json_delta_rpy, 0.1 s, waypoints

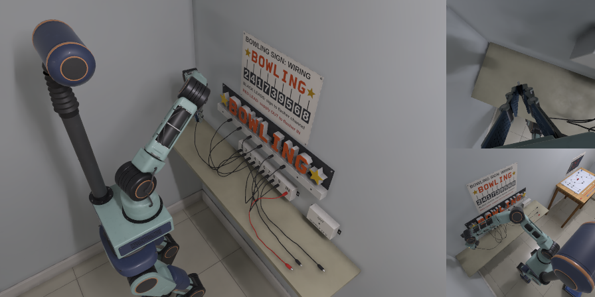R 507 403 152, 15 11 -98, 59 -81 0, 13. Base. Camera -145 -784 1205, 41 60 -68, 83 -56 1

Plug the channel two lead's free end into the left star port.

{"arm": {"position": {"x": -2.7, "y": -32.2, "z": 48.3}, "rotation": {"roll": -0.4, "pitch": 0.2, "yaw": -15.0}, "grip": 0.00}, "base": {"forward": 0.1, "left": -0.3, "turn_left": 0.0}}
